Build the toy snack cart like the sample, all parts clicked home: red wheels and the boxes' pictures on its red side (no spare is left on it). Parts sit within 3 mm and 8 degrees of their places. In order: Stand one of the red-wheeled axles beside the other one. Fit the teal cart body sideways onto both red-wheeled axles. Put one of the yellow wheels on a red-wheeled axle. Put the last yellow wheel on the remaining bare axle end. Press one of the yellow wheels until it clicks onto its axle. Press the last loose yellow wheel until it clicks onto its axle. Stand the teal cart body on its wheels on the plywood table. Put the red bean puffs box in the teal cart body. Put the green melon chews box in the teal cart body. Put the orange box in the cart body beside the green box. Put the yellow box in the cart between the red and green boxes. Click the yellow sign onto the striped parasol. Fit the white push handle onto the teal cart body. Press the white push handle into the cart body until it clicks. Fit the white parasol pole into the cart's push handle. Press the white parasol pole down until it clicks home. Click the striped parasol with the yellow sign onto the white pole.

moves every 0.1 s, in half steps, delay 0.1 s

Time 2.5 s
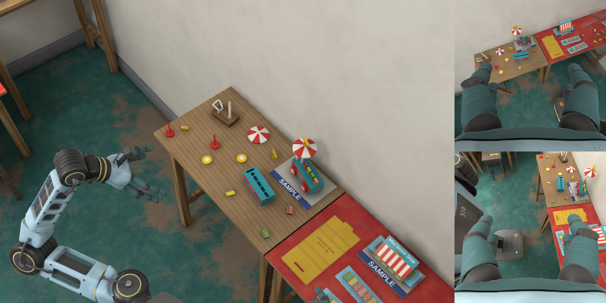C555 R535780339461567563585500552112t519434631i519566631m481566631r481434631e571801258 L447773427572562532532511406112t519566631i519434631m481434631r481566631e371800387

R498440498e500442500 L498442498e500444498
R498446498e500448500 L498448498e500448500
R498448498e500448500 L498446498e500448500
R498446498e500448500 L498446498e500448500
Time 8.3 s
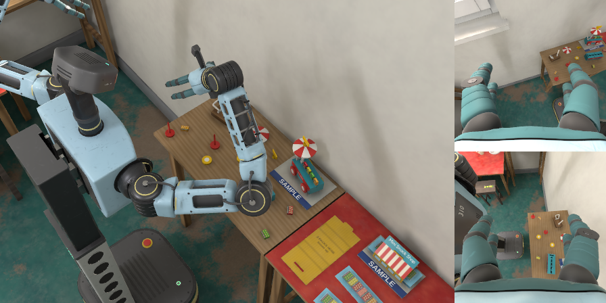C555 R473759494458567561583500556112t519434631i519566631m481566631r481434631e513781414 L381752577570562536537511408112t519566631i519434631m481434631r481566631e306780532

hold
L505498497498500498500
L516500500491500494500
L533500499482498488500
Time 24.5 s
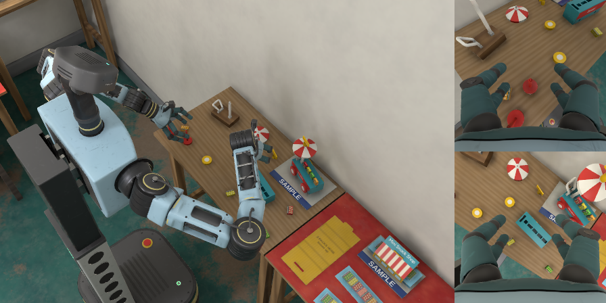C555 R519849492516589542597493478063t519460631i519539632m481539632r481461632e507801392 L455872543576565492489500401074t519545631i519455631m481455631r481544631e343814569

R524548466485456503500 L522432519506530512500
R524546466487456503500 L538430521505536513500
R524546466489456504500 L544430522505540513500
R522546466491456504500 L547428521503542513500
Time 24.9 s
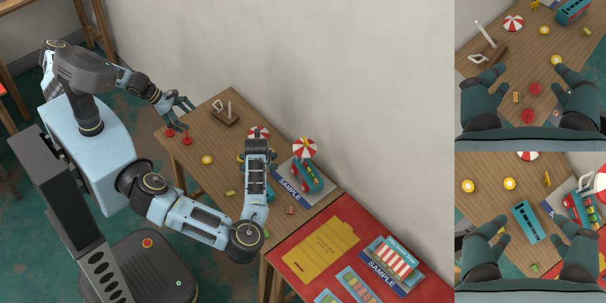C555 R522857487505593538600494503069t519457631i519543631m481543631r481457631e506802391 L460862547569570482472503404074t519545631i519455631m481455631r481545631e348808574

R522546466491456504500 L547428521504544511500
R524546466493454505500 L547428521502544511500
R524548466493454505500 L547430521502544509500
R522548468493454505500 L546430523500544508500
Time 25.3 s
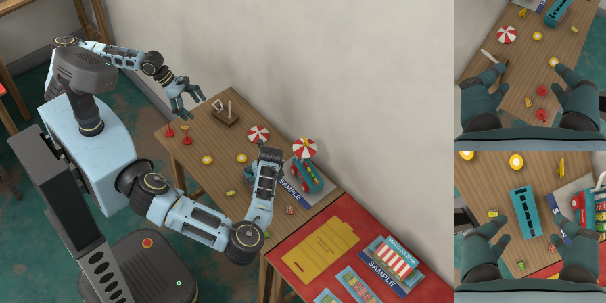C555 R526865481493594533596497528070t519457631i519543631m481543631r481457631e505803391 L467851550558575468450502413074t519545631i519455631m481455631r481545631e359808577

R521546470493456505500e506508518 L543434520501542506500
R513532478495468503500 L530450513499532504500e562492508
hold
R501504494498494500500
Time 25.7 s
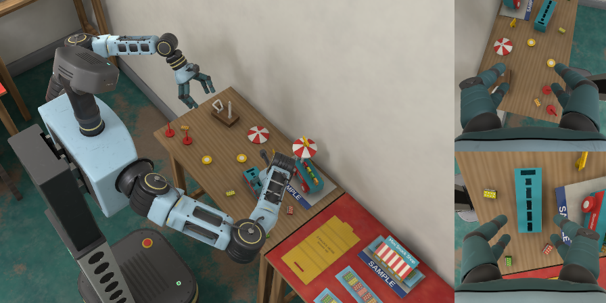C555 R529871477485595528589500546070t519457631i519543631m481543631r481457631e506804393 L473842553548577458434500425074t519545631i519455631m481455631r481545631e369807578

L498496500
hold
hold
hold
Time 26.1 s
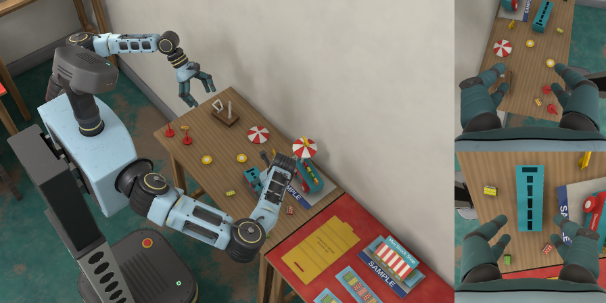C555 R529871477485595527588500547070t519457631i519543631m481543631r481457631e506804393 L473842553548577457434500425074t519545631i519455631m481455631r481545631e370807578

hold
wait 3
R497498497
hold
hold
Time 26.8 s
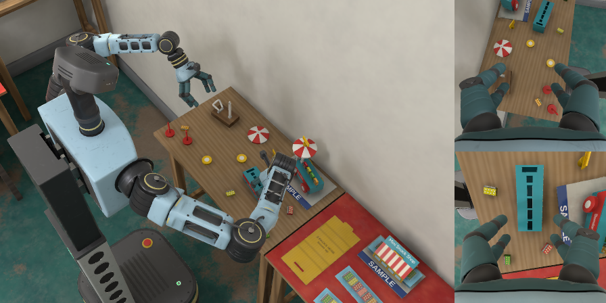C555 R529871477485595527588500547070t519457631i519543631m481543631r481457631e506804393 L473842553548577457434500425074t519545631i519455631m481455631r481545631e370807578

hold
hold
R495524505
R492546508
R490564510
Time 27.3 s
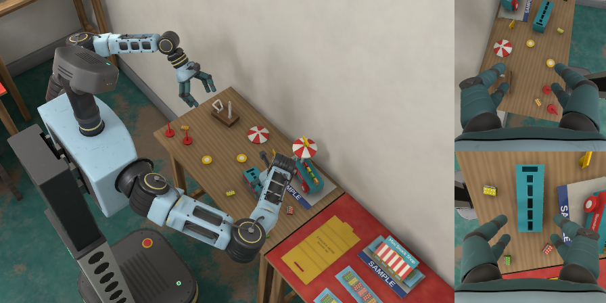C555 R528874477485595527588500547070t519457631i519543631m481543631r481457631e506805394 L473842553548577457434500425074t519545631i519455631m481455631r481545631e370807578

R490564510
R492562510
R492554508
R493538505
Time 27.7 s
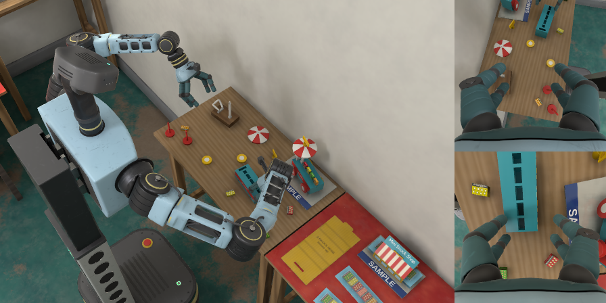C555 R527884479485595528588501547071t519456631i519543631m481543631r481457631e506809397 L473842553548577457434500425074t519545631i519455631m481455631r481545631e370807578

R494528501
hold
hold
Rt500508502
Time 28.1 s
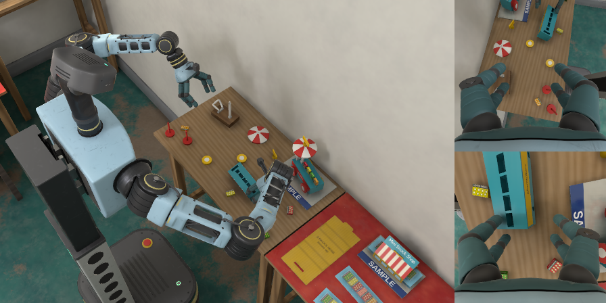C555 R526885479482594527588503547079t519448630i519543631m481543631r481457631e506810398 L473842553548576457434500425074t519545631i519455631m481455631r481545631e370807578

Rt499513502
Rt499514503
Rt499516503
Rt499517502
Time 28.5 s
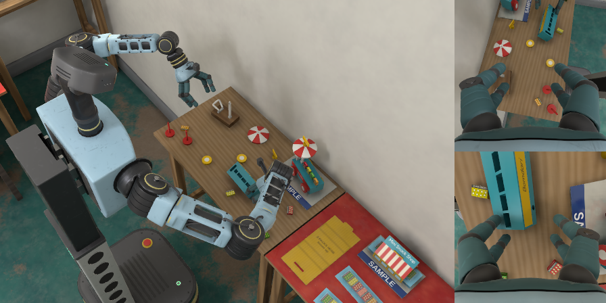C555 R526885479482594527588503548078t519449630i519543631m481543631r481457631e506810398 L472842553548576457434500425074t519545631i519455631m481455631r481545631e370807578

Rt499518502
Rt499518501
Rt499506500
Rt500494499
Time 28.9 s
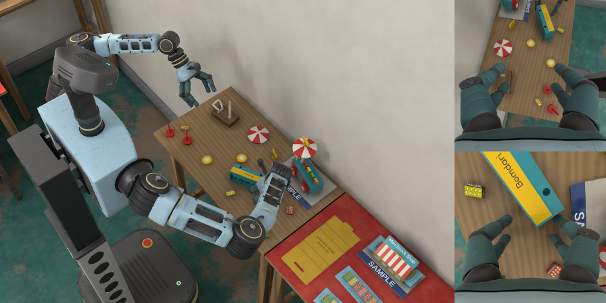C555 R527888480484595527588502547060t518467632i519543631m481543631r481457631e506811398 L473842553548577457434500425074t519545631i519455631m481455631r481545631e370807578

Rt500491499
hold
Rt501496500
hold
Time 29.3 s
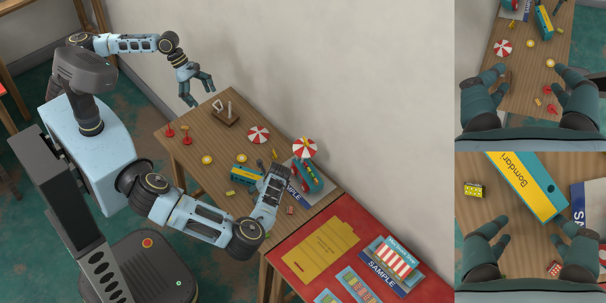C555 R527887480485595527588500547069t518458631i519543631m481543631r481457631e506810398 L473842553548576457434500425074t519545631i519455631m481455631r481545631e370807578

hold
R501470494 L516518465500494500500t500498500i500502500m500503500r500497500
R505444487 L534540432500488500500t500496500i500505500m500505500r500495500
R512428476506508501500 L550556405500482500500t500496500
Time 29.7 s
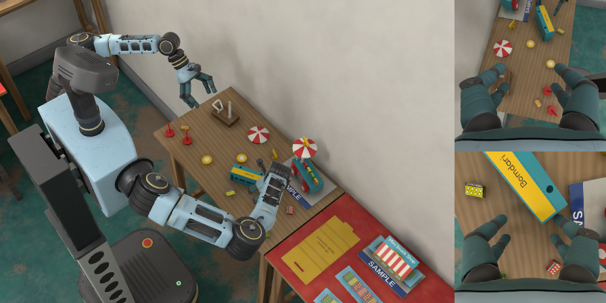C555 R527882479485595528588500547070t519457631i519543631m481543631r481457631e506809396 L476846547549577459436500423069t519542631i519457631m481458631r481542631e372809578

R518428465512514503500 L554560395500480498500i500505500m500505500r500495500
R525434454518524504500 L555562392500480498500t500493499i500511499m500512499r500488499
R527440445523532505500 L555562392500480498500t500497500i500505500m500505500r500495500
R530444441527536506500 L555562392500480498500t500501500i500499500m500498500r500502500
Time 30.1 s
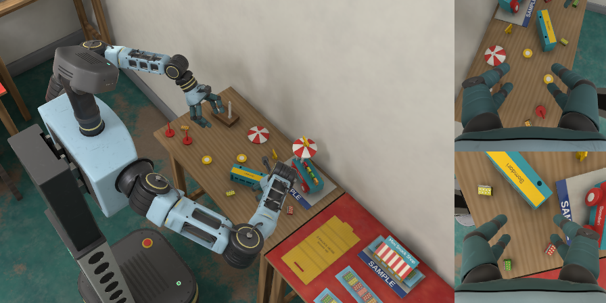C555 R531873473487592537593498537070t519457631i519543631m481543631r481457631e503803386 L484854532553577464444500417057t519537631i519465631m481466631r481534631e382815574

R530446439529538507500 L557564392500480500500t500503500
R530448439529538507500 L557564392500480500500e581548449
R530448439529538509500 L557564392500480498500e581548440
R532448440529540509500 L555564392500480498500e579548432
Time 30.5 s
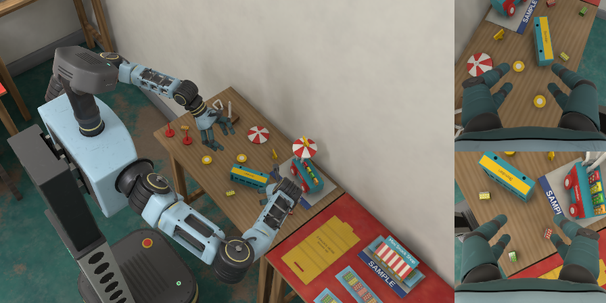C555 R536864463494584553599497515070t519457631i519543631m481543631r481457631e496795374 L494865515556577470453499411063t519540631i519461631m481461631r481539631e395823567

R529450443527538508500 L552560397500482498500
R521462460521528505500 L536542424500486498500
hold
hold
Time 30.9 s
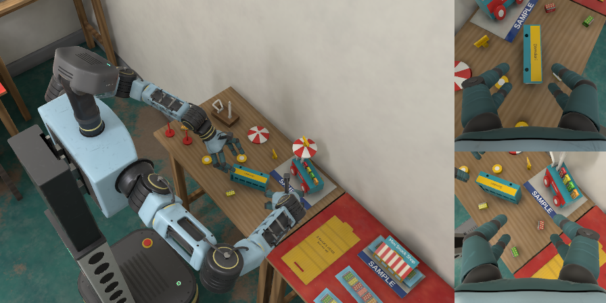C555 R540858456501577564600500498070t519457631i519543631m481543631r481457631e490789368 L501873502559577475461500408064t519540631i519460631m481460631r481540631e404829557

hold
hold
hold
hold
